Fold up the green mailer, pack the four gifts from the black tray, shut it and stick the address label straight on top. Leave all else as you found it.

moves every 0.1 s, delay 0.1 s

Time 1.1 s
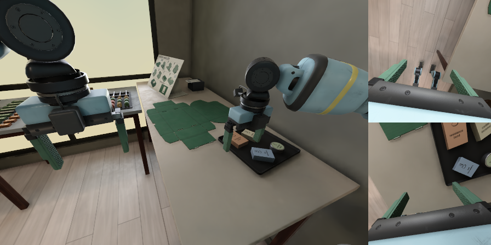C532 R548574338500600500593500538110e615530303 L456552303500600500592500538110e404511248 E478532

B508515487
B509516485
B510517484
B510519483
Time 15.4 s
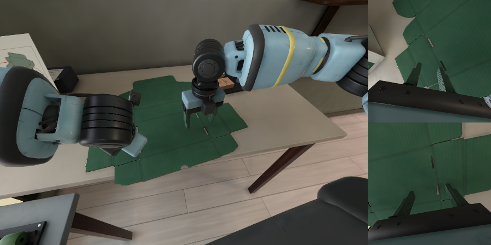C548 R514590329499600503594500533076e589528313 L461588309475586545579545459040e405516264 E483548

R497519494 L536500470501529517500
R499512499 L536501471501528516500e541486512
R500508500 L530508476501523513500
R500508500 L522516482500517510500
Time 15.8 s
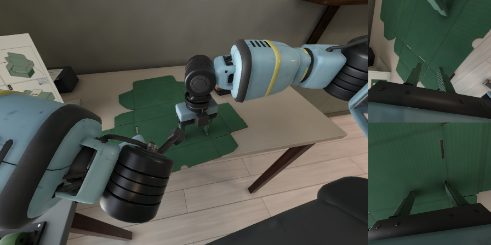C548 R511597325500600500594500533076e587532314 L477588296476579557543561433040e420511269 E483548

L512524491500509505500
R501509500 L504526498
L500517500
hold
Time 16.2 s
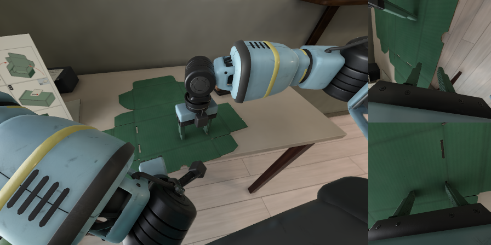C548 R511597325500600500594500533076e586532314 L483596291479576561525565428040e430515274 E483548

L500501501
hold
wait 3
L500500502
hold
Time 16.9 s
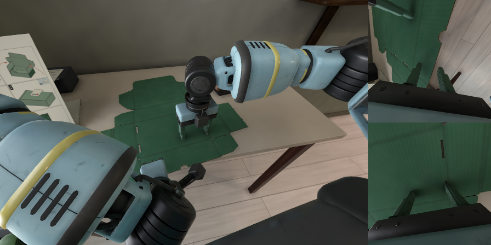C548 R511597325500600500594500533076e587532314 L483598291479576561526564428040e430517275 E483548

hold
hold
L495501510
L491499517499500500500
L492488515496500499500e484489492
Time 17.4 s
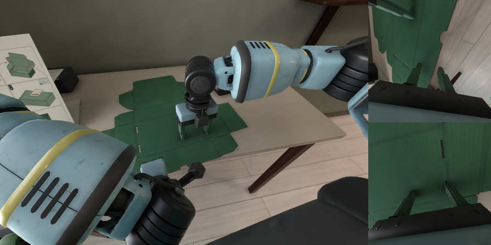C548 R511597325500600500594500533076e586532315 L482598293479576561526564428040e429517274 E483548

L495477510493500498480e482480488
L496475511489499496500
R501509499 L496479512486499495472
L496483513484500494500
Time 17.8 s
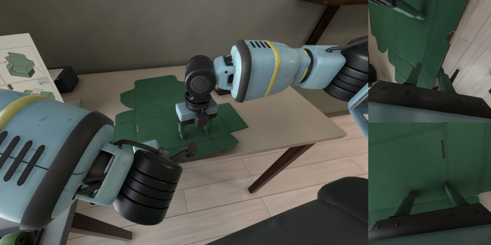C548 R511597325500600500595500532076e587532314 L480592297480582554527558423040e421511270 E483548

L497489513484500494500
L497499512488500495500
L497508511492500496500
L497508508
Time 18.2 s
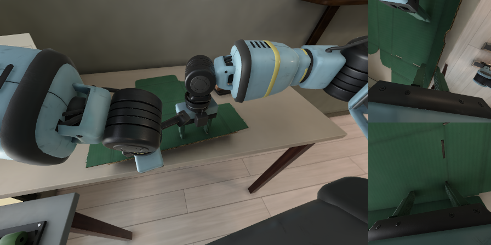C548 R511597326500600501595500532076e587532315 L479586302488594533531535412015e413512267 E483548

hold
hold
L500502502500499500487
hold
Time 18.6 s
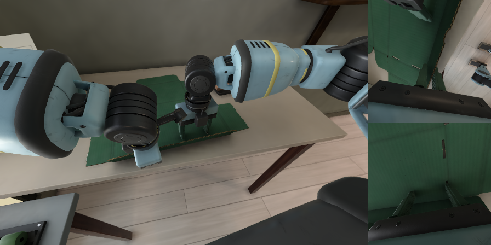C548 R511597326500600501595500532076e587532314 L478588303490595529532531410013e412513267 E483548

hold
L500502500
hold
hold
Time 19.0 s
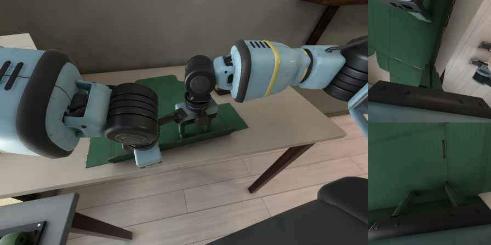C548 R511597325500600501594500533076e586532315 L478588303489595530530532410003e413513267 E483548

R501496499
R501482499e503487498
R500464500
R502454500 L502502499
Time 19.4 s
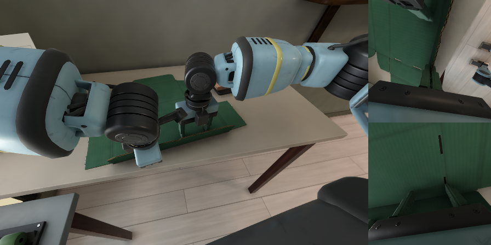C548 R511593325500600500594500533076e587530314 L478588303489595530532532411002e413513267 E483548

R512456499500500501500 L510502500
R525466497499500502460 L520502501499499499500
R539481495498500504460 L525502501499499499500e521501509
R546493494498500504460 L524502501499499499500e522500508
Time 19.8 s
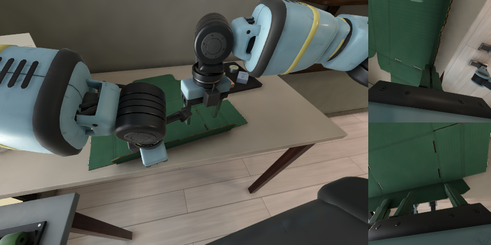C548 R517576324498600500594502533068e593523311 L482588304488595530533532411002e417513269 E483548

R549499493498500504460 L515502500
R549500493498500504461e550508471 L506502500
R549502494498500505500e548510467
R547506493498500504500e544514466
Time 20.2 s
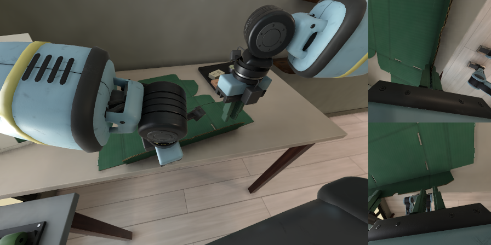C548 R537574321491600497594509533010e615526301 L488588304487595530534532412002e423513271 E483548

R538522493496500502500e531515473
R527536494495500500500
R516538495495500498500 L501502499
R510531496497500498500
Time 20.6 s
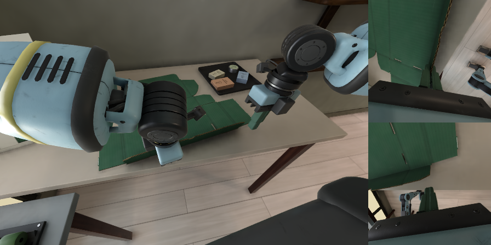C548 R554582318487599492593515532000e629532289 L488588305487595530534532412002e423513271 E483548

R504518498498500499500
hold
hold
hold
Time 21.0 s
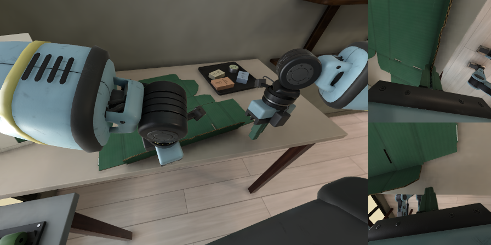C548 R556591317489599489594514532000e630535288 L488588304487595530534532412002e423513271 E483548

R493502510502499501500
R485505521503498501500
R480506528504497501500
R478506531505496502500
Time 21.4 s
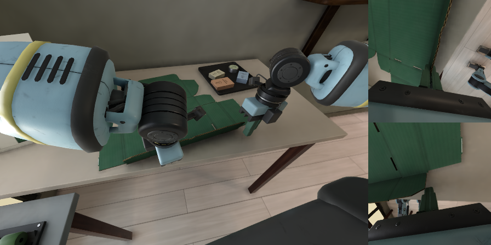C548 R552592323488599491593514534000e628535291 L488588304487595530534532412002e423513271 E483548

R477504532e476498521
R476501531e474495521
R472498525
R467497516
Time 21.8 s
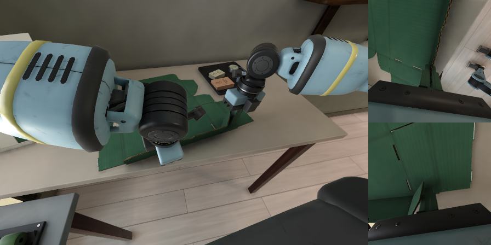C548 R542593336487599494592514537000e617534300 L488588304487595529534532412002e423513271 E483548

R464499503
R465500492
R471501484
R478501480e489495505
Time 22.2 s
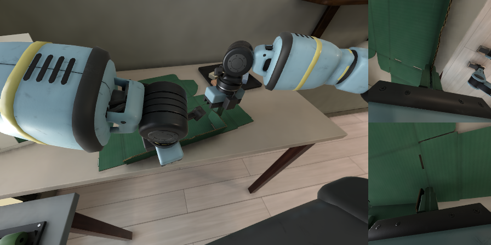C548 R527593336487599494592514537000e605534307 L488588304487595530534532412002e423513271 E483548

R486500481e495495502
R492500485
R496501491
R499500498
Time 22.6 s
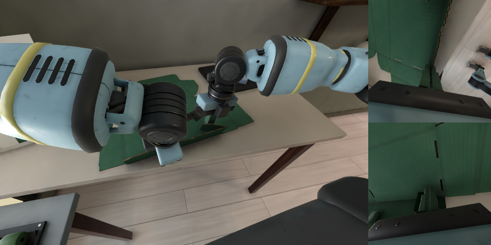C548 R522594329487599495592514537000e602533309 L488588305487595530534532412002e423513271 E483548

R504500508
R510500517
R520501523
R528500523
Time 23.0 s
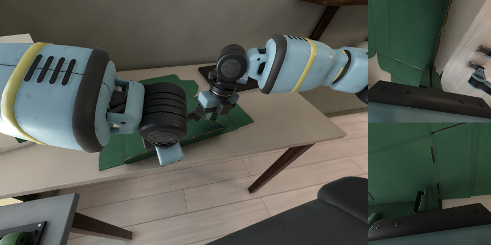C548 R525594333487599494592514538000e603533309 L488588304487595530533532411002e423513271 E483548

R534499520501500501500
R534497518501500504500
R522496528501502509500e517502490
R508495542502503514500e505502497 L501502500499500498500
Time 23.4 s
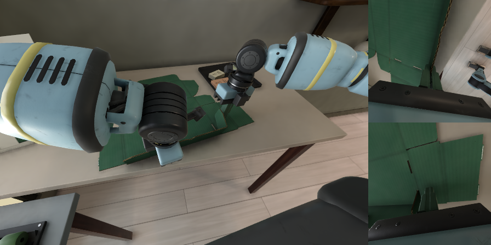C548 R538593342482598495591518537000e611535304 L488588304487595530534532411002e423513271 E483548

R500494549502503517500 L500501500500500495500
R499493550502503517500 L499499499502500493500
R499494550502503517500 L498499498502500492500
R499495547502503518500 L499499499502500491500
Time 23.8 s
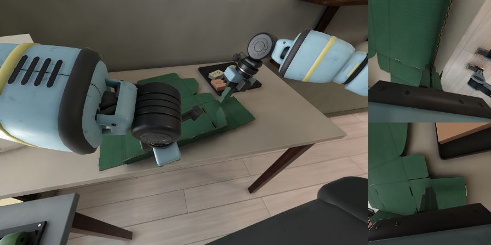C548 R539590363459591499586539534000e611538304 L487587304492595531535532412002e420513270 E483548

R497505538499503520500 L499501499
R494514525497502521500
R487515509497501516500 L501504500500500496500
R480508497498501508500e496508502
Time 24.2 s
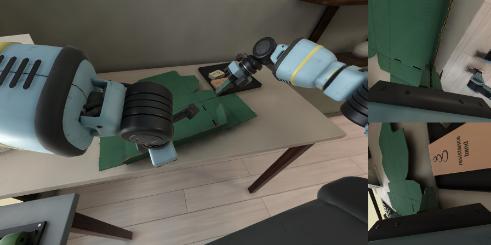C548 R537593377435576499572563529000e605546308 L487586304495594533536532413002e417513269 E483548

R477494492501500498500e498492502 L502505500499500499500
R480482492504500490500 L503507501498500502500
R479477491506500485500 L504506502497501503500
R477480489507500483500 L504505501497502502500
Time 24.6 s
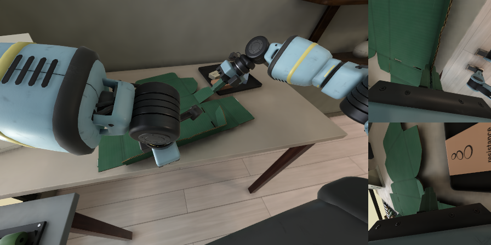C548 R529589374439579501576558531000e603544308 L487588304490595531536532412002e420513270 E483548

R474486488508500481500 L502503500498501501500
R471492488508500481500 L501502500499501500500
R471501489507500483500 L501502500
R473509489506500484500e471486508
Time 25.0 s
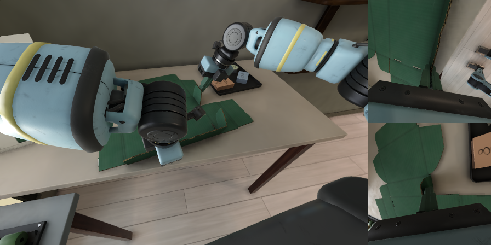C548 R517584369462592511588532536000e596534312 L488588304488595529534532412002e422513271 E483548

R477515491505500488500e473489507
R482517493503500492500e479497505
R488517495501500495500
R493514497
